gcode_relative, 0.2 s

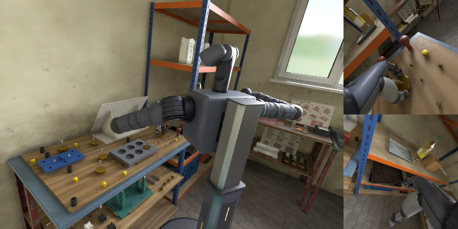R 391 -431 229, 0 0 -100, 100 5 0, 96, tips 15 -12 123, 21 106 124, 4 106 125, -13 107 122, -28 104 102. L 522 66 35, 0 0 -100, -42 91 0, 43, tips 15 -18 124, 24 -76 125, 6 -77 125, -10 -40 61, -21 -40 55. Base. Camera -585 569 632, 84 -44 -33, -42 -90 12

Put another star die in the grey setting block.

T2 G91 G1 X0.3 Y0.9 Z16.9 A0.0 B0.0 C0.5 S28.5
T2 M100 (ring) 0.1 0.1 -2.8
T2 M100 (little) -0.5 0.2 -1.6
